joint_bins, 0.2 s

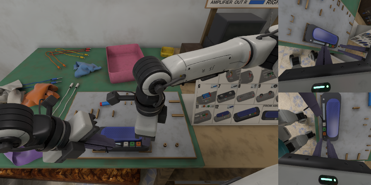R joints 92 38 -95 127 -91 86 28, 334 -119 98, 0 -1 -100, 87 -49 0, 20. L joints 66 41 -75 128 -107 67 92, 351 -1 103, 9 -53 -84, 12 -83 54, 2. Torso joints 367. Base. Head -19 45. Camera 146 -27 518, 67 -23 -71, -33 -94 0

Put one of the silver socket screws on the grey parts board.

122 127 121 126 118 122 128 28 128 128 128 128 128 128 128 0 129 128 128 128 128 128
